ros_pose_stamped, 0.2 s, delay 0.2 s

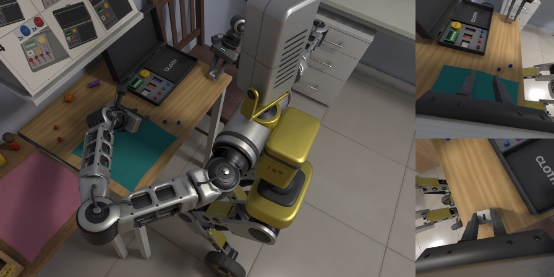R 306 -266 26, 13 51 -85, 97 -25 0, 27. L 400 88 78, -1 -73 -68, -100 1 0, 38. Base. Camera -42 586 939, 20 -52 -83, -87 -48 9
right_pose: {position: {x: 0.3059, y: -0.2659, z: 0.0255}, orientation: {x: -0.759, y: -0.591, z: -0.217, w: 0.167}}
right_gripper: {position: 0.0273}
left_pose: {position: {x: 0.3997, y: 0.0883, z: 0.0777}, orientation: {x: 0.643, y: -0.653, z: 0.282, w: 0.285}}
left_gripper: {position: 0.0379}
base: {forward: 0.0000, left: 0.0000, turn_left: 0.000}

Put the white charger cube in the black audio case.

right_pose: {position: {x: 0.3091, y: -0.2632, z: 0.0449}, orientation: {x: -0.757, y: -0.593, z: -0.216, w: 0.168}}
right_gripper: {position: 0.0174}
left_pose: {position: {x: 0.3998, y: 0.0881, z: 0.0776}, orientation: {x: 0.643, y: -0.652, z: 0.282, w: 0.285}}
base: {forward: -0.0002, left: 0.0000, turn_left: 0.000}
